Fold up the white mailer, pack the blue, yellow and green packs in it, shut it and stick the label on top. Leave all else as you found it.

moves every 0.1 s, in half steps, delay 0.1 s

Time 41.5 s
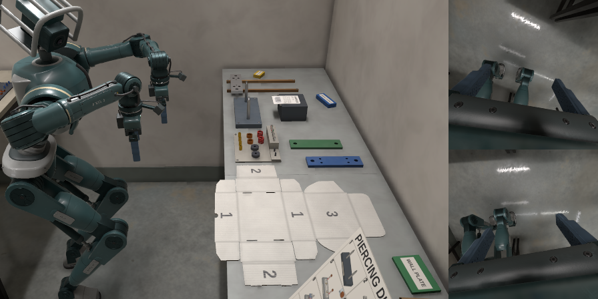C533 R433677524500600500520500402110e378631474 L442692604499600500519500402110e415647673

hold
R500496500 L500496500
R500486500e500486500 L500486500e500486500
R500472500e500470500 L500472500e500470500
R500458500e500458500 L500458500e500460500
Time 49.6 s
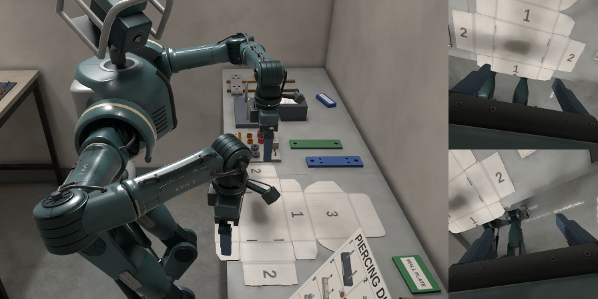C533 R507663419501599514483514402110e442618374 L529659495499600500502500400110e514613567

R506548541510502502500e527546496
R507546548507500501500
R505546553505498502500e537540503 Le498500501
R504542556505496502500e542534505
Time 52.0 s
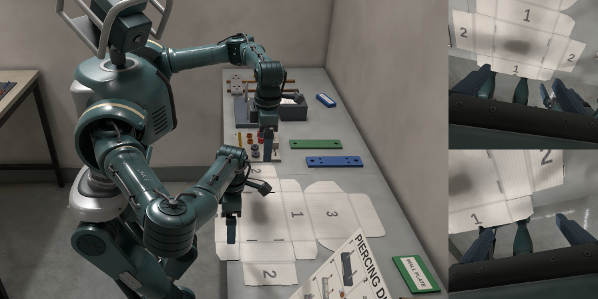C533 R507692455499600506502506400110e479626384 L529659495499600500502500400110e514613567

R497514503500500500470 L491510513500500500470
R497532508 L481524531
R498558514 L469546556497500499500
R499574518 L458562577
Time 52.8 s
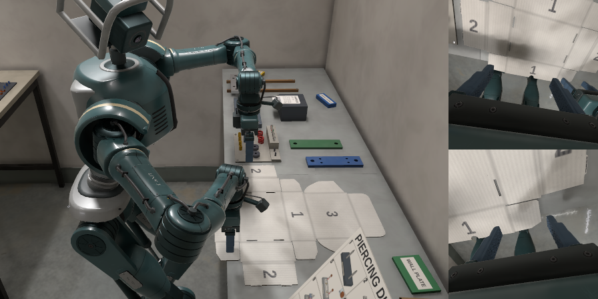C533 R507709459500600506502506400080e484634387 L517675516500600497502497400096e511624592

L449580585498500501500
L455584569498500501500
L470592540498500501500
L484598512
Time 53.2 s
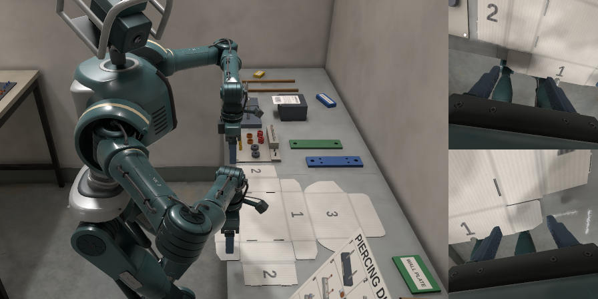C533 R507710459500600506502506400080e485634388 L505695535500600495503495400080e498636613

L494580496
L500554491e505522487
L501526493
hold
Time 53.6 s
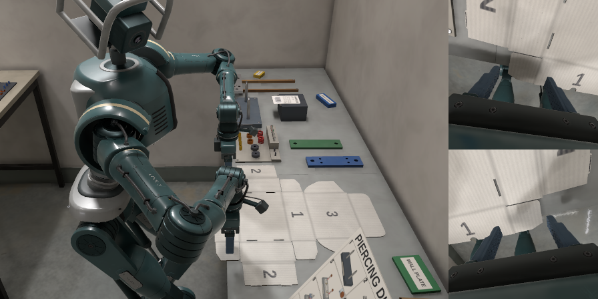C533 R507710459500600506502506400080e485634388 L504710535500600495503495400080e498642611

hold
hold
hold
R503536497 L499538498
R506568493500498500500 L497572497
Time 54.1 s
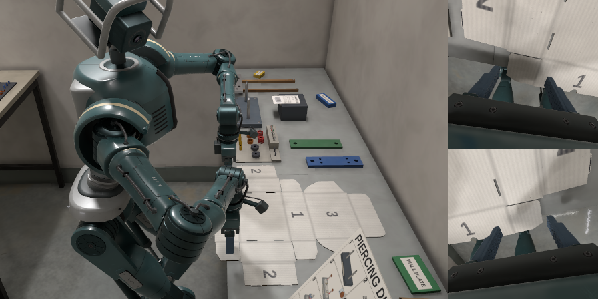C533 R507713459500600506502506400080e485635388 L504713534500600495503495400080e498643611

R504558494e509516509 L497562495
R501530502e510504507 L499530494
R500510509e508508507 L501510493
R499506512e508508507 L500506491
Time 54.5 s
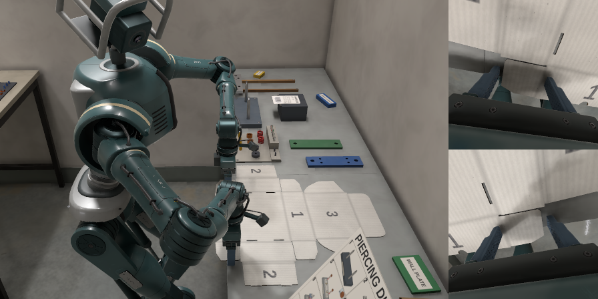C533 R508721458500600505503505400081e487638390 L503722533500600495502495400081e498648609

R499506516 L500504485
R498504519 L501504482
L500504487496498500500
R498504510
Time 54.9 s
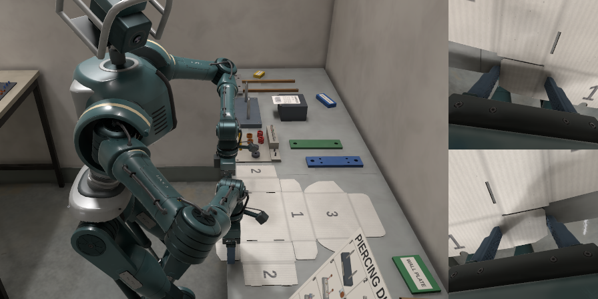C533 R508721460500600503503503400081e489638391 L503722532500600497503497400081e499649607

hold
hold
R499498507 L501498493
R498494505 L500494491
R499492498 L501492484
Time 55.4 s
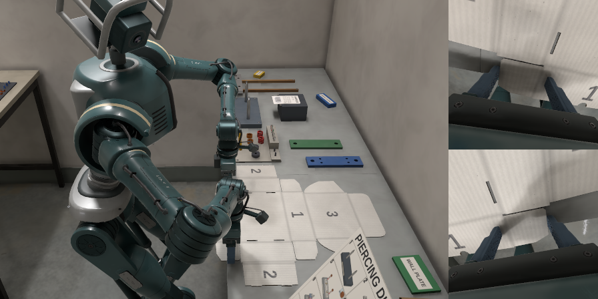C533 R508721460500600504503504400081e489638391 L503722532500600497503497400081e499649607

R500494491 L500494476
R500498487 L500496471
R500498487 L501496473
R497490495 L502490479
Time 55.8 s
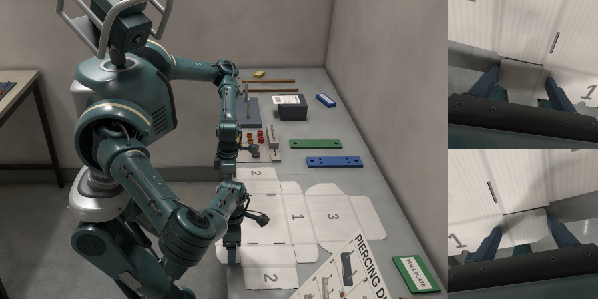C533 R508720456500600504503504400081e485637388 L503721528500600496503496400081e501650604

R497484503 L500486487
R500480509 L499480489
R501476513 L501476488
R500472515 L501470484495500498500e507482497
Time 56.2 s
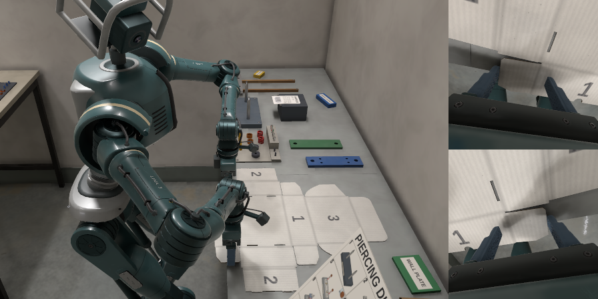C533 R508716456500600504503504400081e484636387 L503718527500600496503496400081e502648603

R498470521506500499500 L500468480493500499500
R498466525509500500500 L499466474491500500500
R497466532513500500500 L501466469487500500500
R497468537516498501500 L500466462484502499500
